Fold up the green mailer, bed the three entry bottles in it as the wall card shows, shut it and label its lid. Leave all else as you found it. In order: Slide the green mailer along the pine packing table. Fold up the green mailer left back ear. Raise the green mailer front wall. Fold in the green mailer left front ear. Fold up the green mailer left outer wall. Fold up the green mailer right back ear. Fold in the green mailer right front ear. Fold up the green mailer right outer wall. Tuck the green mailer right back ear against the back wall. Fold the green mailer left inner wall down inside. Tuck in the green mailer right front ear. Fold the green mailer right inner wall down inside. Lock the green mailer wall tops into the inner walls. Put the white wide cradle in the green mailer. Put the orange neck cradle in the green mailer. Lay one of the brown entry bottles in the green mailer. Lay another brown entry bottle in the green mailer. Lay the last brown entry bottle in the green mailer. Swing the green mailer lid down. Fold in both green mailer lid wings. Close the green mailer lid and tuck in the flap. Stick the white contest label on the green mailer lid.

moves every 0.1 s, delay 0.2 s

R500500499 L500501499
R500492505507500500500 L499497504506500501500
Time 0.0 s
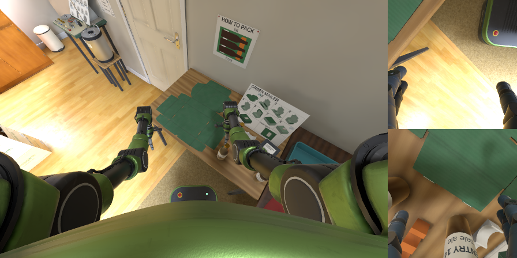C564 R554731355500600500496500600126t500425646i512574647m488574647e554643292 L428732345500600500504500400126t500575645i512426647m488426647e439645283

R500478512517500500500 L499492511515500502500
R500466519527500500500 L498482516523500503500
R500458521532500500500 L498472517526500503500
R500456523533500500500 L497462517527500504500
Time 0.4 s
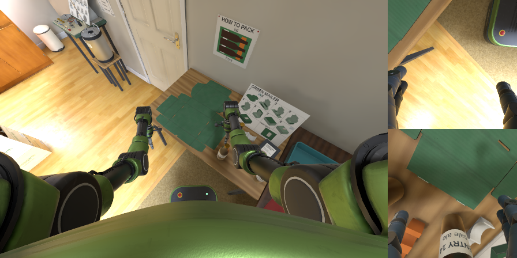C564 R554724359500598519496481598126t500425646i512574647m488574647e554647283 L428728349498599516504517401126t500575645i512426647m488426647e440648276

R500456524533500501500 L497456517525500504500
R500457526533500501500 L498452517523500503500
R500458526534500501500 L498450517521500503500
R500458526534500500500 L498449515519500502500
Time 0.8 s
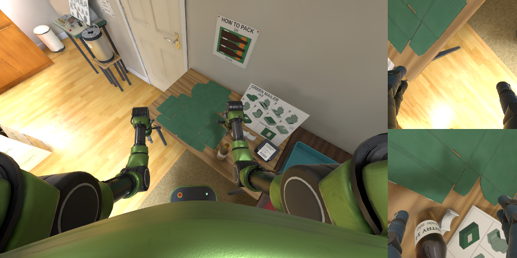C564 R554709370499584554496446584126t500425646i512574647m488574647e555653269 L427713357494590543503544410126t500575645i512426647m488426647e442653264

R500458525534500500500 L498448512517500502500
R500457524534500500500 L499447510516500502500
R500458525534500500500 L499447510515500502500
R498460527527495496500 L501454517513506505500
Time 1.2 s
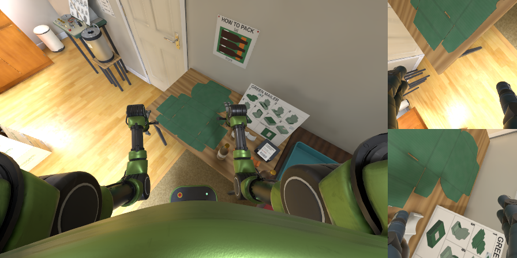C564 R554696378499561579496421561126t500425646i512574647m488574647e555655258 L426697361492581558502559419126t500575645i512426647m488426647e442654257

R496464531517487489500 L503464528512514509500
R494467535508480482500 L506473539510522514500
R493470537503477478500 L508476545509526516500
R492470537501477477500 L509474547507528518500
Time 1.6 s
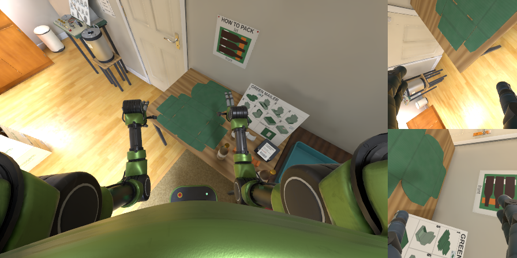C564 R553682389493541591483410539126t500425646i512574647m488574647e555655259 L427683370494571570487569429126t500575645i512426647m488426647e442654260

R492469535500477476500 L510472546506528518500
R492467534500477476500 L510469544505528519500
R492466534500477476500 L511468543505527519500
R491465534500477476500 L511466543504527519500
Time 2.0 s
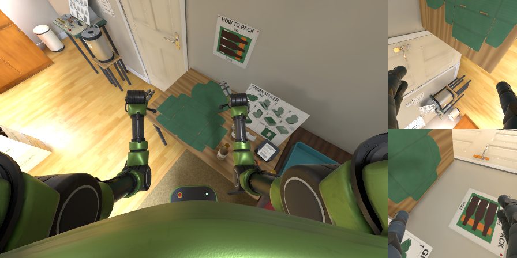C564 R549671402479545587446421528126t500425646i512574647m488574647e554652271 L431673387505565576448566446126t500575645i512426647m488426647e443651270

R491465534500478476500 L511465544503527519500
R490465534499478476500 L512464544503527519500
R490464534499478475500 L512462544503527520500
R490463533499478475500 L512461543502527520500
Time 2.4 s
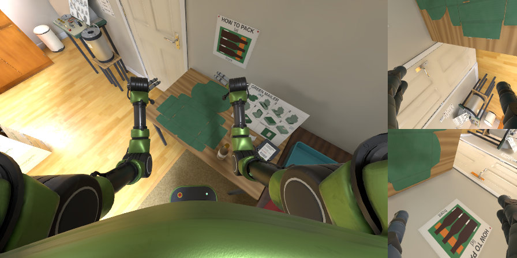C564 R546661412471551581423437512126t500425646i512574647m488574647e553647286 L434663400513565575424555466126t500575645i512426647m488426647e443646282

R491463532499478475500 L513460542502527521500
R490463531499478475500 L513460540502526521500
R490462530499478475500 L514460540502526521500
R489462529499478475500 L514459539502525521500
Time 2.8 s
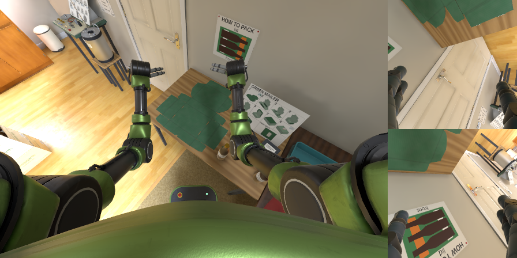C564 R543649423468561572408462491126t500425646i512574647m488574647e551638299 L439650415521567571407535494126t500575645i512426647m488426647e444638295

R490461529499479475500 L514459539502525521500
R492469522499483480500 L511467530502520517500
R495481513 L507480517501512511500
hold
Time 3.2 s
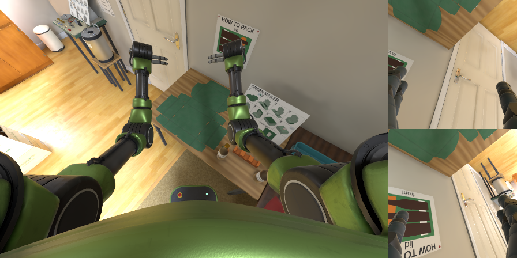C564 R540636433470571563406488468126t500425646i512574647m488574647e548628311 L443637428524572565403512522126t500575645i512426647m488426647e446628307

hold
L500499498
hold
hold
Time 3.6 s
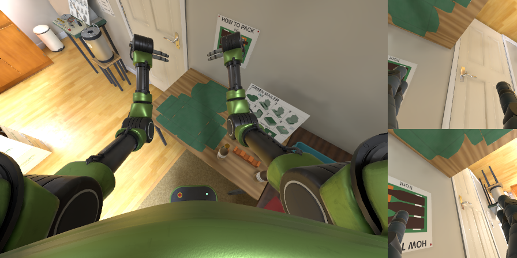C564 R539634434470572562407492465126t500425646i512574647m488574647e547627313 L444634429524573564404508526126t500575645i512426647m488426647e446627308

hold
R500501499 L500501499
R500501498 L500501498
hold
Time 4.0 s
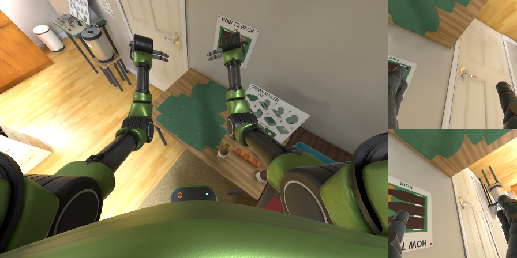C564 R539635434470572562407492465126t500425646i512574647m488574647e548627313 L444635430524573565404508526126t500575645i512426647m488426647e446627308

hold
hold
hold
hold
B500504497
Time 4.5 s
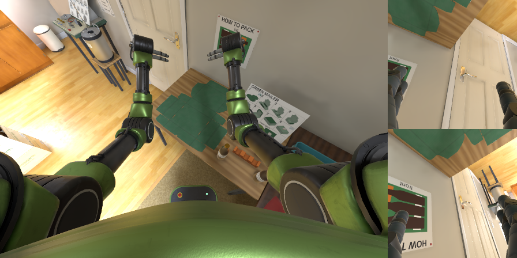C564 R539635434470572562407492465126t500425646i512574647m488574647e548627313 L444635429524573565404508526126t500575645i512426647m488426647e446627308

B499511491
B498520484
B497528478
B497535473
B497542467
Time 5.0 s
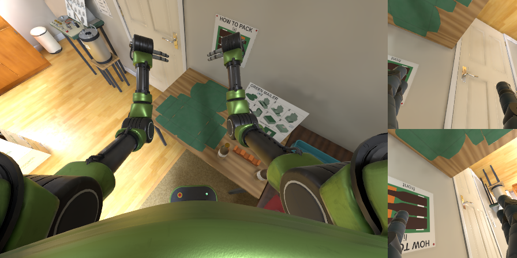C564 R538635434470572562407491465126t500425646i512574647m488574647e546627312 L443635429523573565404508526126t500575645i512426647m488426647e444627308

B496548462
B496554458
B496559454
B497563450
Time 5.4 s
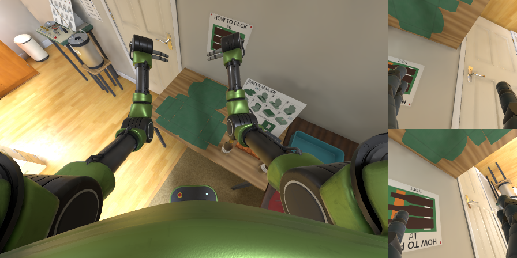C564 R539635434470572562407492465126t500425646i512574647m488574647e546627312 L443635429524573565404508526126t500575645i512426647m488426647e444627309

B496566448
B496569446
L498501499 B496570445
B496571444
